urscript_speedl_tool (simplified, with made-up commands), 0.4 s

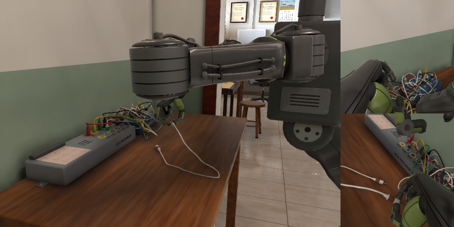R 6 274 956, 14 97 -21, -98 10 -16, 1, tips 18 35 106, 19 56 108, 7 45 62, -10 43 55, -22 42 51. L -63 133 929, -1 76 65, 82 38 -43, 21, tips 17 -21 106, 17 -72 108, 7 -43 75, -10 -40 66, -21 -39 59. Base. Camera 333, 0 23 97, 100 -1 0

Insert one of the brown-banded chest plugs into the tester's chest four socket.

right: speedl(in_tool([-0.037, 0.054, -0.115, 0.58, 0.91, 0.13]), a=5)
right: rq_move(255)
right: set_thumb([0.000, 0.000, 0.000])
right: set_index([0.000, 0.000, 0.000])
right: set_middle([0.000, 0.000, 0.000])
right: set_ring([0.000, 0.000, 0.000])
right: set_little([0.000, 0.000, 0.000])
left: speedl(in_tool([0.021, 0.004, 0.043, 0.00, 0.00, 0.00]), a=5)
left: rq_move(198)
left: set_thumb([0.000, 0.000, 0.000])
left: set_index([0.000, 0.000, 0.000])
left: set_middle([0.000, 0.000, 0.000])
left: set_ring([0.000, 0.000, 0.000])
left: set_little([0.000, 0.000, 0.000])
set_base([0.000, 0.000, 0.000])
